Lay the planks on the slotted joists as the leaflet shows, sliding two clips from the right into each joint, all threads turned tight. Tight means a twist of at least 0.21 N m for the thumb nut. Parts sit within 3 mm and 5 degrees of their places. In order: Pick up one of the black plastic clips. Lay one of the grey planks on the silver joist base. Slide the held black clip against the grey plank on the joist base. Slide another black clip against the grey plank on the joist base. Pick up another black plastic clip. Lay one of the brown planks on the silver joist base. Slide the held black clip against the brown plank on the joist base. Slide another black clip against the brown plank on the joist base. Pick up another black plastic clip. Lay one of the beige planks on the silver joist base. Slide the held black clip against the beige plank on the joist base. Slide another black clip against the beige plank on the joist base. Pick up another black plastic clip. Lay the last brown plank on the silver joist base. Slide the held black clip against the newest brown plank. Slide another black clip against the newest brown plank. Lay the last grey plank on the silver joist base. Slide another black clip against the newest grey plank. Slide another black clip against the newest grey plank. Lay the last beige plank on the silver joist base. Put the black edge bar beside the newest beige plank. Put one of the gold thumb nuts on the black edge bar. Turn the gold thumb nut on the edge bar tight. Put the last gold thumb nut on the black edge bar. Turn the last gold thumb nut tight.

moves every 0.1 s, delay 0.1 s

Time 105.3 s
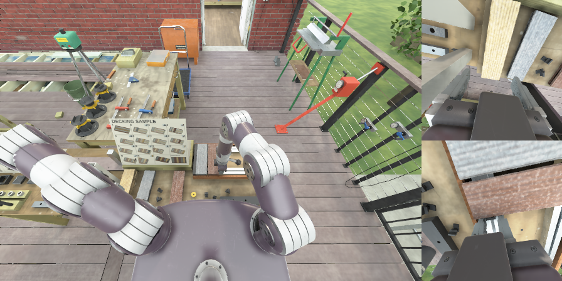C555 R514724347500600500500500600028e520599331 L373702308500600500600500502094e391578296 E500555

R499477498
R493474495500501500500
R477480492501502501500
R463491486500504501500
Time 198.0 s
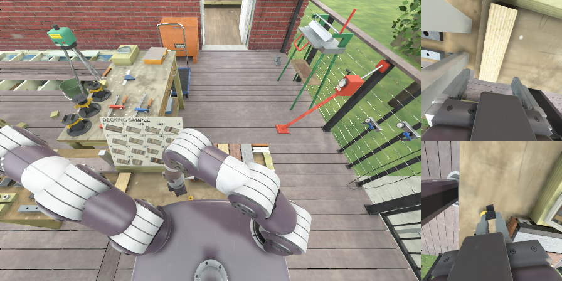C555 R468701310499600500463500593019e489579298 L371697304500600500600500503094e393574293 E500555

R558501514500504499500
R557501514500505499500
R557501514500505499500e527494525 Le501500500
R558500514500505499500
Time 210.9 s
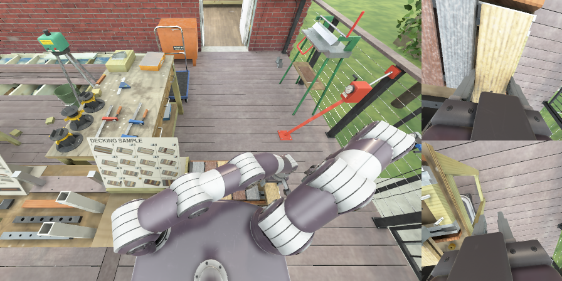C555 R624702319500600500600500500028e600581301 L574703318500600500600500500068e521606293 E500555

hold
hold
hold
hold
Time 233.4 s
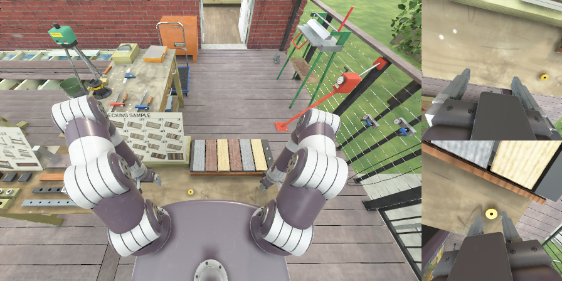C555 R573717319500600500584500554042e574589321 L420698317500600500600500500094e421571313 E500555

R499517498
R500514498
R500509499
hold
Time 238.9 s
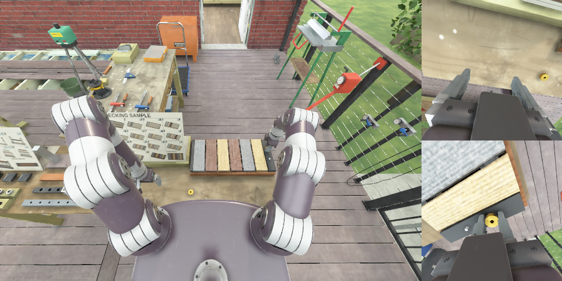C555 R587707376500600500548500588029e571598332 L420698317500600500600500500094e421571313 E500555

R500500499501557500500
R500500499501557501500
R500500499501558501500
R500500499500558500500
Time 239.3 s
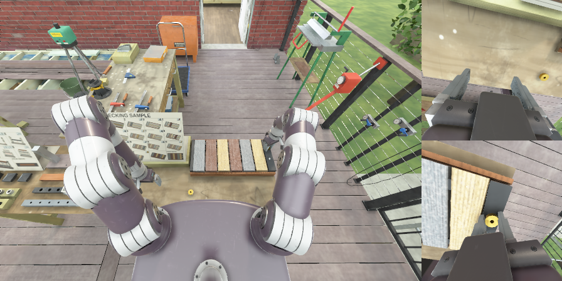C555 R587707376500600500593500536029e571597332 L420698317500600500600500500094e421571313 E500555

R500500499500558500500
R500500499500557501500
R500500499501557501500
R500500499501557500500
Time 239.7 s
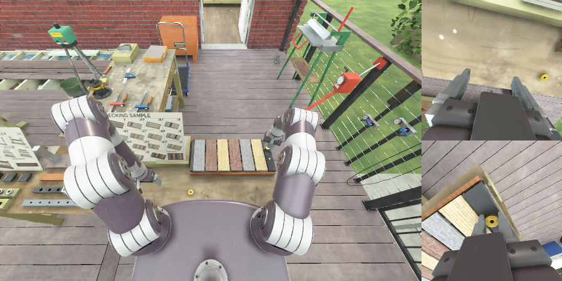C555 R587707376500600499584499446029e571598332 L420698317500600500600500500094e421571313 E500555

R500499499501558500500
R500499499501557501500
R500499499501557501500
R500499499501557501500
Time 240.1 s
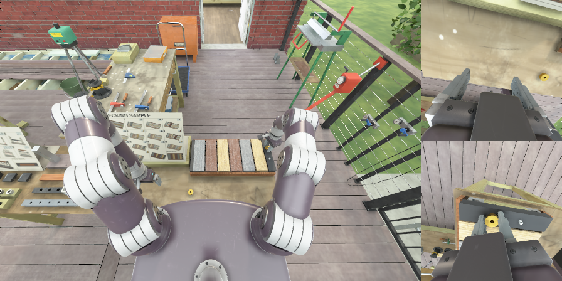C555 R587707376500600499519499402029e571598332 L420698316500600500600500500094e421571313 E500555

R500498499501557500500
R500498499501557500500
R500498499501557500500
R500498499501557500500
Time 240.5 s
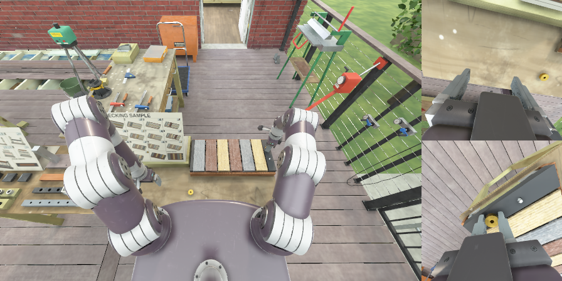C555 R587707376500600499441499419029e571598332 L420698316500600500600500500094e421571313 E500555

R500497499501557500500
R500497499501557500500
R500497499501554500500
R500497499501535500500
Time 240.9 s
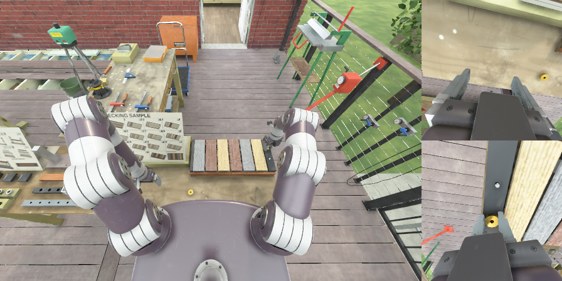C555 R587707376500600500401500487029e571598332 L420698316500600500600500500094e421571312 E500555

hold
hold
R500497499500500500500
hold
hold
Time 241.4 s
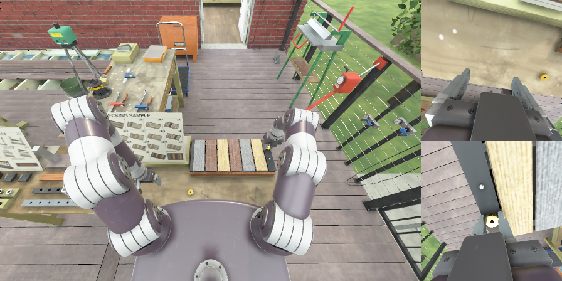C555 R587707376500600500400500508029e571598332 L420698316500600500600500500094e421571313 E500555

R500497499500500500510
R500497499500500500508
hold
hold
R499500499500497500500
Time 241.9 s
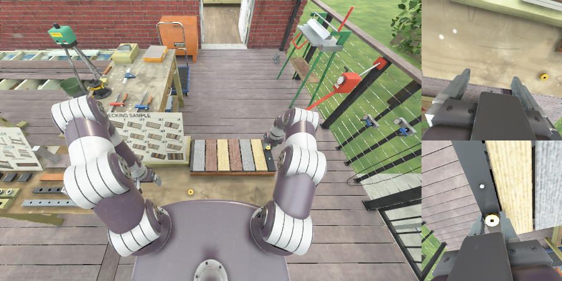C555 R587706376500600500400500509037e571597332 L420698316500600500600500500094e421571313 E500555

R500500499500478500500
R500499498500458500500
R500499498500448500500
R500499499500446499500
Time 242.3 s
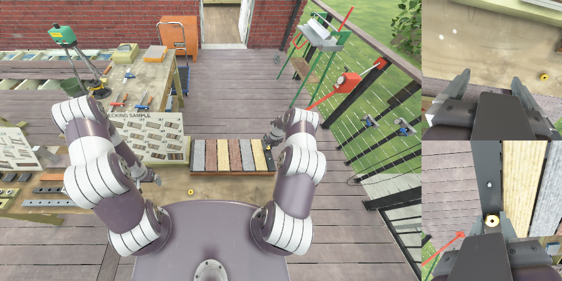C555 R587707376500600500405499470037e571597332 L420698316500600500600500500094e421571313 E500555

R500499499500445499500
R500499499500445500500
R500499499500445500500
R500499499500445500500
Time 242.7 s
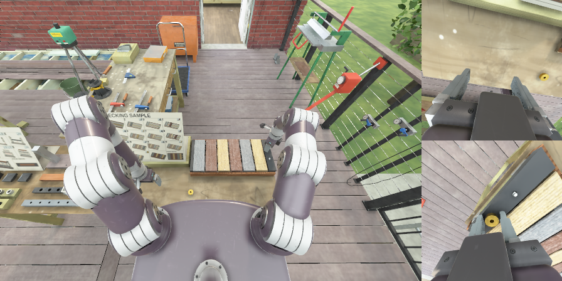C555 R587707376500600500454500411037e571597332 L420698316500600500600500500094e421571313 E500555

R499499499500445500500e501499503 Le500500499
R500499499500445500500
R500500499500445500500
R500500499500446499500
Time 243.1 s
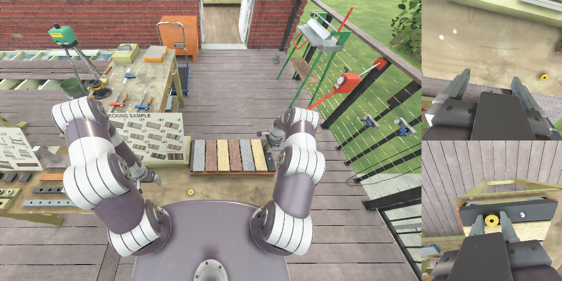C555 R587707376500600500530500405037e571598332 L420699316500600500600500500094e421571313 E500555

R500499499500446499500
R500499499500445500500
R500499499500445500500
R500499499500445500500
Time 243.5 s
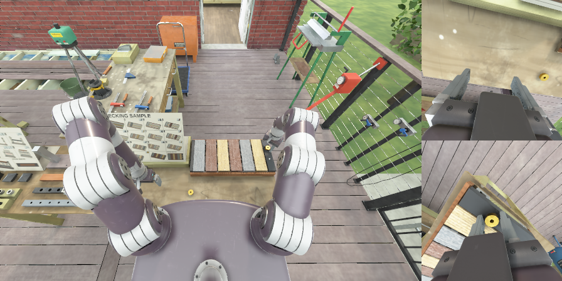C555 R587707376500600500589500454037e571598332 L420699316500600500600500500094e421571313 E500555

R500499499500445499500
R500499499500445499500
R499499499500446499500
R500499499500446500500
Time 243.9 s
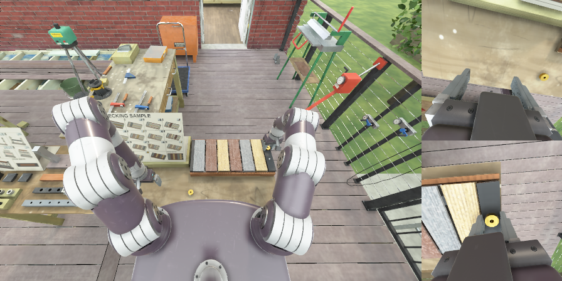C555 R587707376500600500595500530037e571597332 L420699316500600500600500500094e421571313 E500555

R500499499500445500500
R500499499500445500500
R500499499500445499500
R500499499500445499500
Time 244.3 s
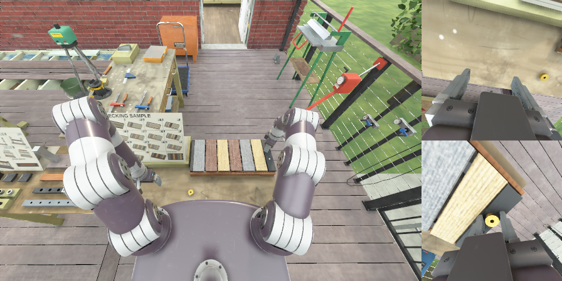C555 R587707376500600500546500589037e571598332 L420699316500600500600500500094e421571313 E500555

R500499499500445499500
R500499499500449500500
R500499499500467500500
hold
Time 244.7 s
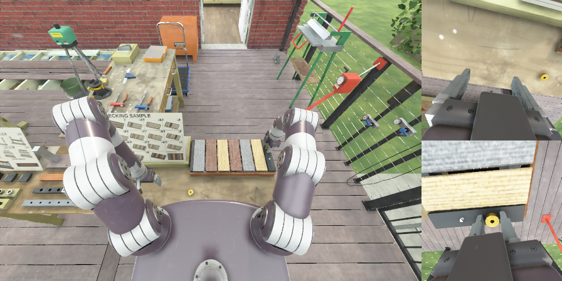C555 R587707376500600500474500597037e571598332 L420699316500600500600500500094e421571313 E500555

hold
R500499499500500500463
hold
hold
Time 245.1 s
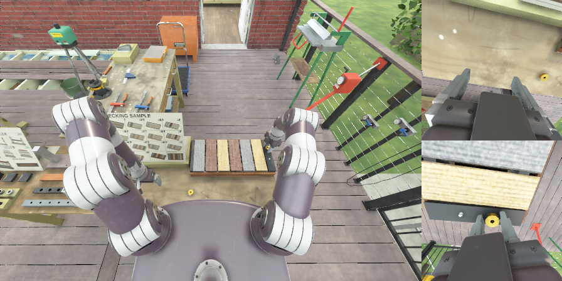C555 R587707376500600500469500595027e571598332 L420699316500600500600500500094e421571313 E500555

R500499499
R500499499500504500500
R500499499500522500500
R500499499500542500500
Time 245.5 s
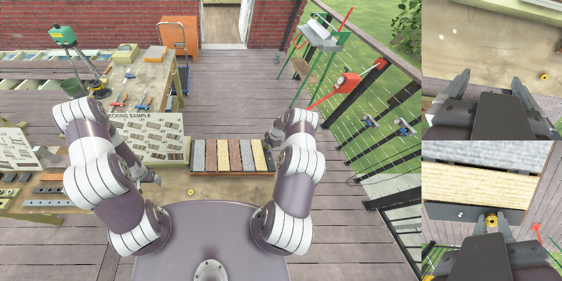C555 R587707376500600500474500597027e571598332 L420699316500600500600500500094e421571313 E500555

R500499499500553500500
R500499499501555500500
R500499499501554500500
R500499499500554500500
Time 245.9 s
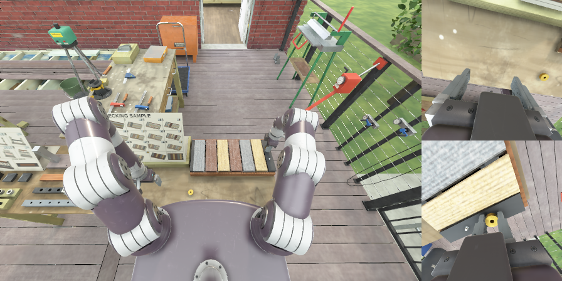C555 R587707376500600500546500589027e571598332 L420699316500600500600500500094e421571312 E500555

R500499499501555500500
R500499499501555500500
R500499499501555501500
R500499499501555501500
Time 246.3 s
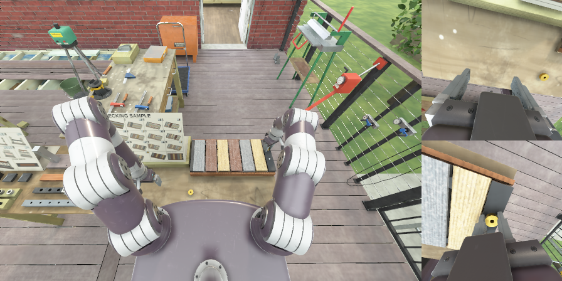C555 R587707376500600500595500530027e571598332 L420699316500600500600500500094e421571313 E500555

R500499499500555500500
R500499499500555501500
R500499499501555501500
R500499499500555500500
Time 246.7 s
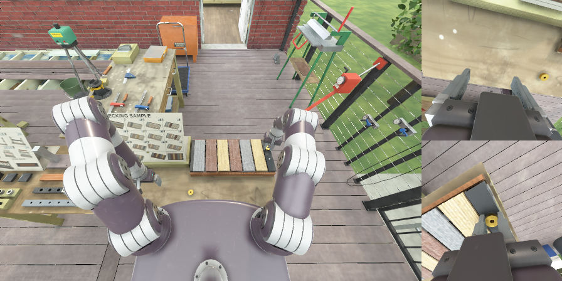C555 R587707376500600499589500454027e571598332 L420699316500600500600500500094e421571313 E500555

R500499499501555500500
R500499499501555500500
R500499499501555501500
R500499499501555501500
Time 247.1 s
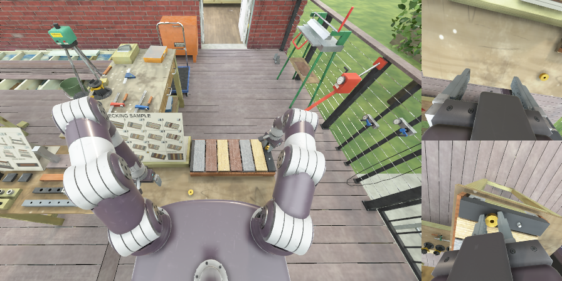C555 R587708376500600499530499405027e571598332 L420699316500600500600500500094e421571313 E500555

R500499499501554500500
R500499499501554500500
R500499499501555500500
R500499499501555500500
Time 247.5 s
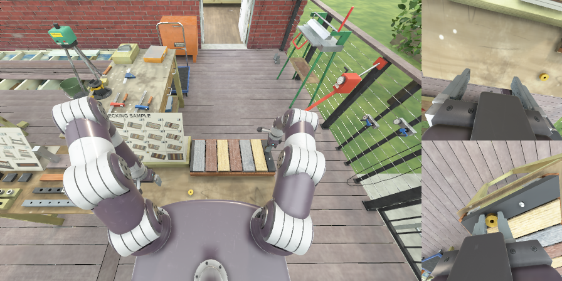C555 R587708376500600499454499411027e571598332 L420699316500600500600500500094e421571312 E500555

R500499499501555500500
R500499499501555500500
R500499499501555500500
R500499499501551500500
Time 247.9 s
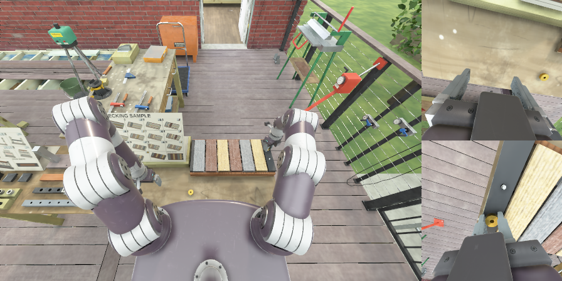C555 R587708376500600499405500470027e571598332 L420699316500600500600500500094e421571312 E500555

R500499499501533500500
hold
R500499499500502500500
hold
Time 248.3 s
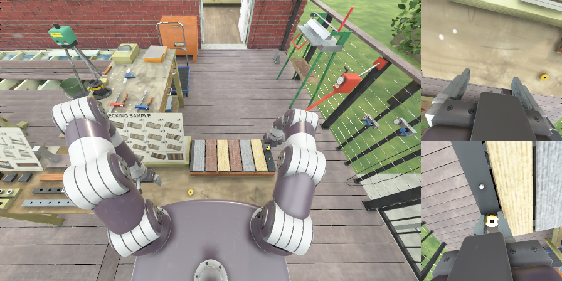C555 R587708376500600500400500508027e571598332 L420699316500600500600500500094e421571312 E500555

hold
R500499499500500500510
hold
hold
hold
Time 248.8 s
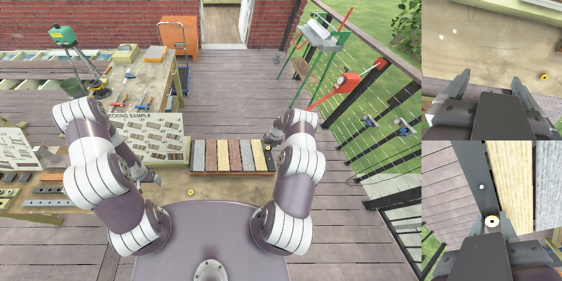C555 R587708376500600499400500508037e571598332 L420699316500600500600500500094e421571313 E500555

R500499499501497500500
R500499499500478500500
R500499499500458500500
R499499499500448500500
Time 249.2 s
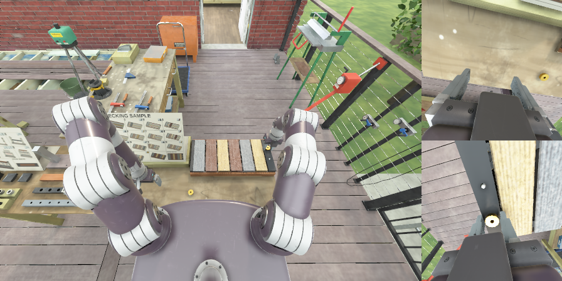C555 R587708376500600500401500488037e571598332 L420699316500600500600500500094e421571313 E500555

R500499499500446500500
R500499499500445500500
R500499499500445500500
R500499499500445500500
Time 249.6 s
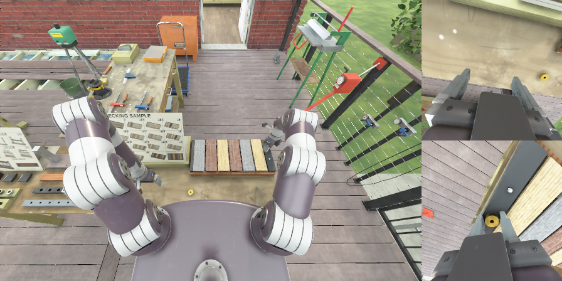C555 R587708376500600499437499422037e571598332 L420699316500600500600500500094e421571313 E500555

R500499499500445500500
R500499499500445500500
R500499499500445500500
R500499499500445499500
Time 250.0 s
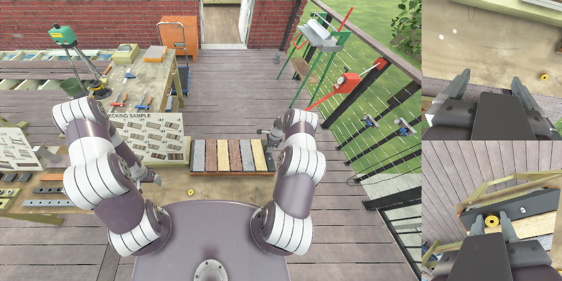C555 R587708376500600499511499401037e571599332 L420699316500600500600500500094e421571313 E500555

R500499499500446499500
R500499499500446500500
R500499499500445500500
R500500499500445500500
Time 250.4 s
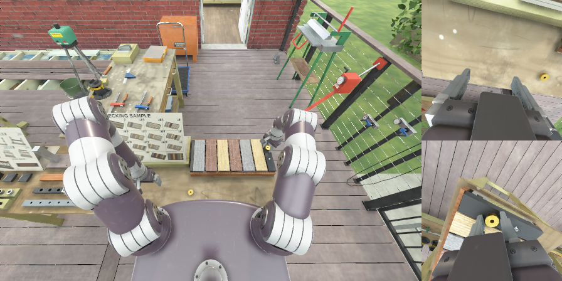C555 R587708376500600500578500437037e571598332 L420699316500600500600500500094e421571313 E500555

R499499499500445500500
R500499498500445500500
R500499498500445499500
R500499499500446499500
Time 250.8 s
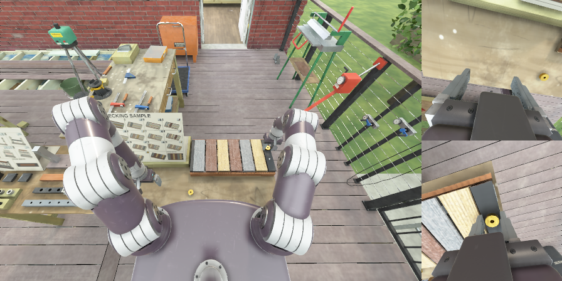C555 R587708376500600500599500511037e571598332 L420699316500600500600500500094e421571313 E500555

R500499500500446500500
R500499499500445500500
R500499499500445500500
R500499499500445499500
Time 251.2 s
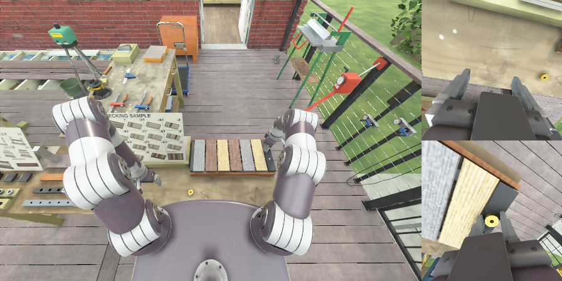C555 R587708376500600500563500578037e571598332 L420699316500600500600500500094e421571313 E500555

R500499499500445499500
R499499498500445500500
R499499499500445500500
R500499499500446500500
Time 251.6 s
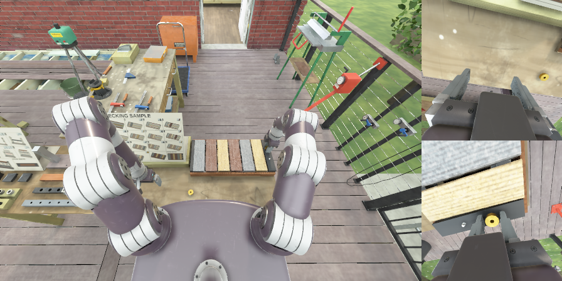C555 R587708376500600500489500599037e571598332 L420699316500600500600500500094e421571313 E500555

R500499499500449499500
R500499499500467500500
R500499499500487500500
hold
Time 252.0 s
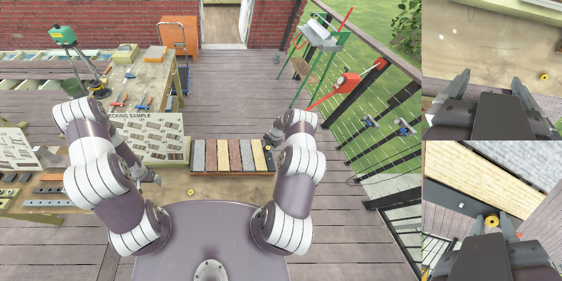C555 R587708376500600500437500578037e571598332 L420699316500600500600500500094e421571313 E500555

R500500499501500500463
hold
R500499499
hold
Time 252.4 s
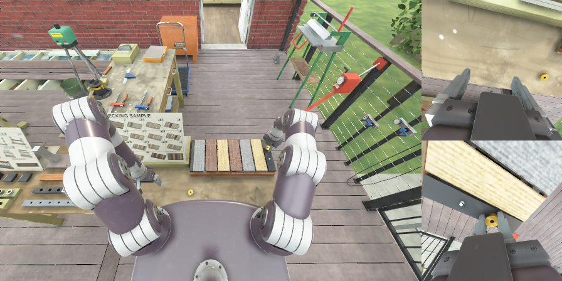C555 R587708376500600500435500576027e571598332 L420699316500600500600500500094e421571313 E500555

R500499499500504500500
R500499499500522500500
R500499499500542500500
R500499499500553500500
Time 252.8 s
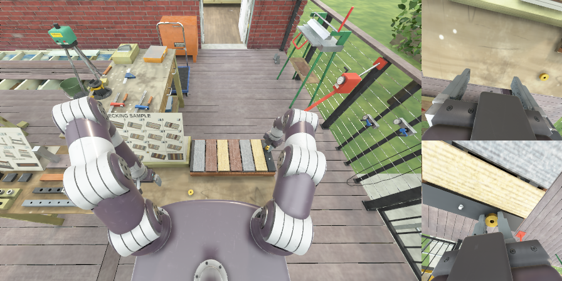C555 R587708376500600500461500592027e571598332 L420699316500600500600500500094e421571313 E500555

R500499499500555501500
R500499499500555501500
R500499499500554500500
R500499499500554500500
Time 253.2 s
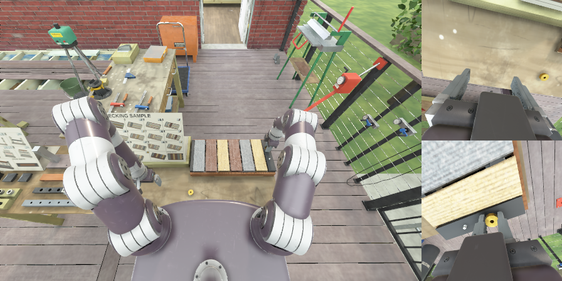C555 R587708376500600500537500593027e571599332 L420699316500600500600500500094e421571313 E500555

R500499499501555501500
R500499499501555500500
R500499499500555500500
R500499499500555501500
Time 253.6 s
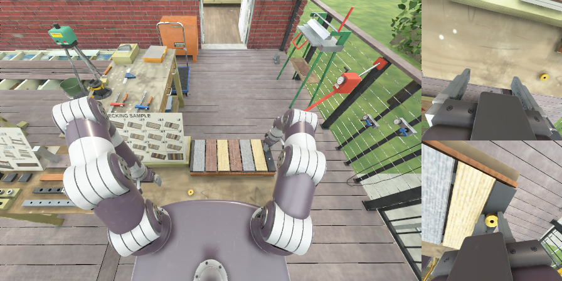C555 R587708376500600499592500539027e571599332 L420699316500600500600500500094e421571313 E500555

R500499499501555500500
R500499499501555500500
R500499499501555501500
R500499499501555501500
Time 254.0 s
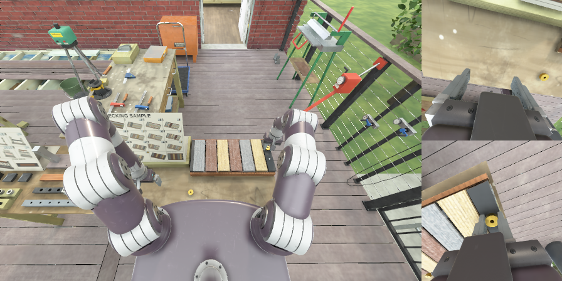C555 R587708376500600499596499472027e571599332 L420699316500600500600500500094e421571312 E500555

R500499499501555501500
R500499499501555501500
R500499499501555501500
R500499499501555501500
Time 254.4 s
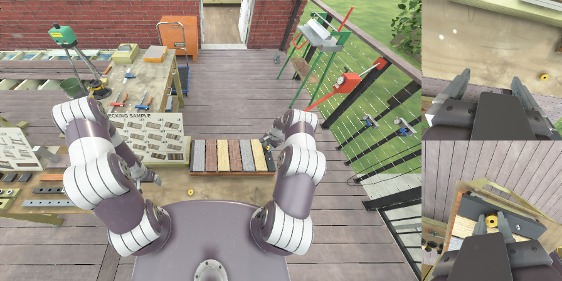C555 R587708376500600499539499408027e571599332 L420699316500600500600500500094e421571312 E500555

R500499499501555500500
R500499499501555500500
R500499499501554500500
R500499499501554500500
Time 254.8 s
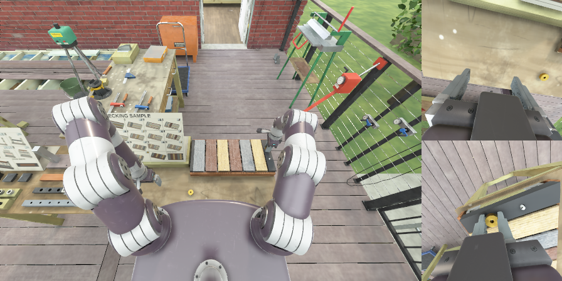C555 R587708376500600499463499407027e571599332 L420699316500600500600500500094e421571312 E500555

R500499499501555500500
R500499499501555500500
R500500499501555500500
R500500499501555500500
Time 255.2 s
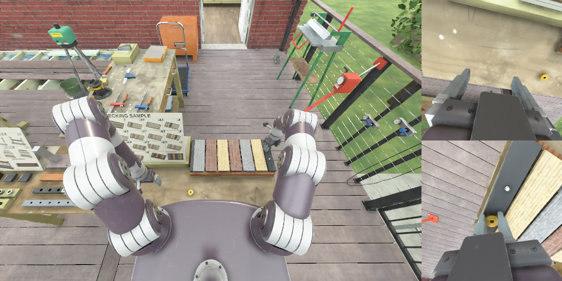C555 R587708376500600499412499452027e571599332 L420699316500600500600500500094e421571312 E500555

R500500499501551500500
R500499499501533500500
hold
hold
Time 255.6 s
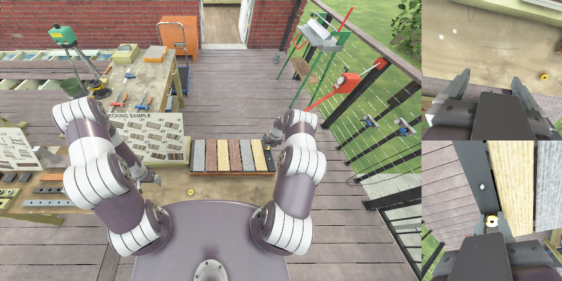C555 R587708376500600500400500508027e571599332 L420699316500600500600500500094e421571312 E500555

R500499499500500500500
hold
hold
R500499499500500500510
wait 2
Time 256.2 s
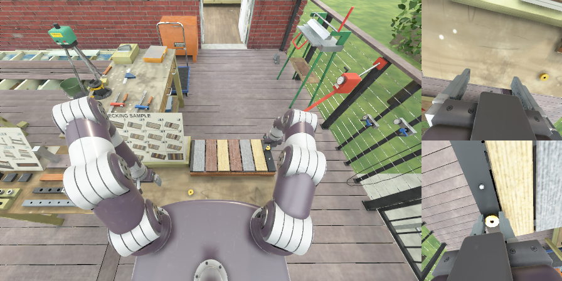C555 R587708376500600500400500509037e571599332 L420699316500600500600500500094e421571313 E500555

hold
R500499499500496500500
R500499499500478500500
R500499499500459500500
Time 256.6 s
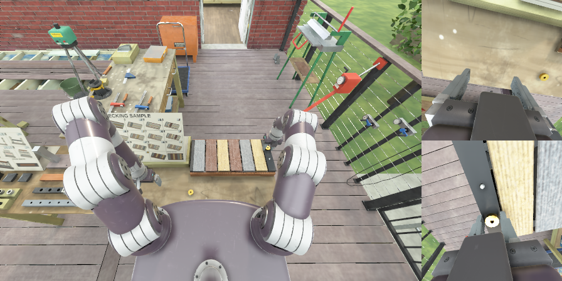C555 R587708376500600499400500496037e571599332 L420699316500600500600500500094e421571313 E500555

R500499499500448500500
R500499499501445500500
R500499499501445500500
R500499499500445499500
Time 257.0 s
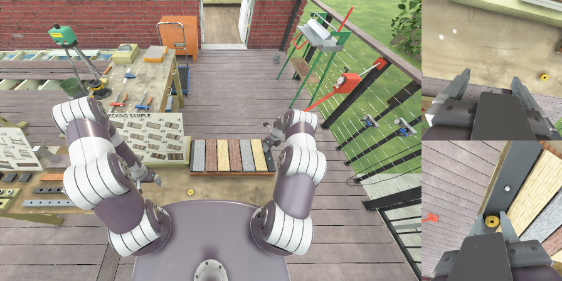C555 R587708376500600500430500428037e571599332 L420699316500600500600500500094e421571313 E500555

R500499499500445499500
R499499499500445500500
R500499499500446500500
R500499499500446500500
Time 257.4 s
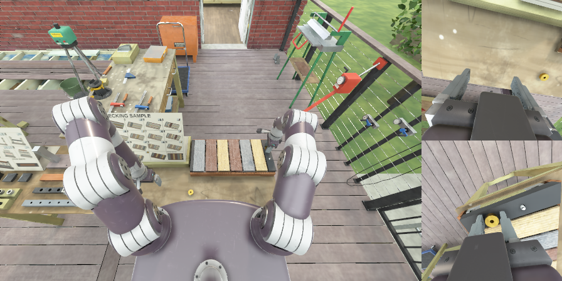C555 R587708376500600500501500400037e571599332 L420699316500600500600500500094e421571313 E500555

R500499499500445500500
R500499499500445499500
R500499499500445499500
R500499499499445500500
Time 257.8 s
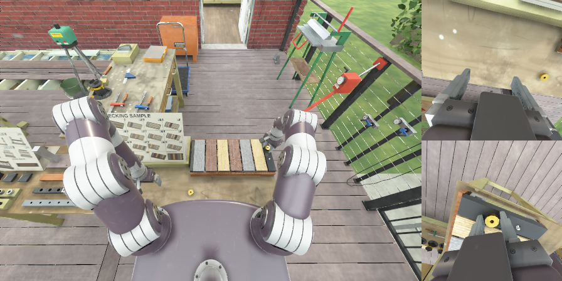C555 R587708376500600500572500430037e571599332 L420699316500600500600500500094e421571313 E500555

R500499499499445500500
R500500499500446500500
R499500499500446500500
R500499498500445499500
